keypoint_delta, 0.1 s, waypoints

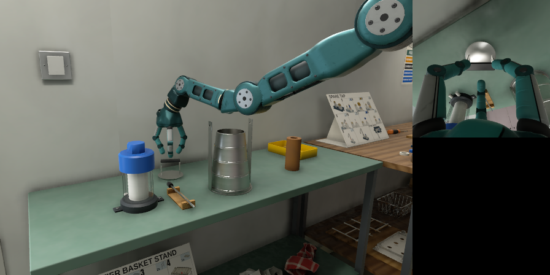R -130 268 984, 0 100 0, 92 0 -38, 48, tips 0 -32 153, 28 16 152, -28 16 152. Base. Camera 363, 0 22 98, 100 0 0

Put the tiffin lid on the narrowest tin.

R499506500503500498495500502t500502500i498499500m502499500 B500500500
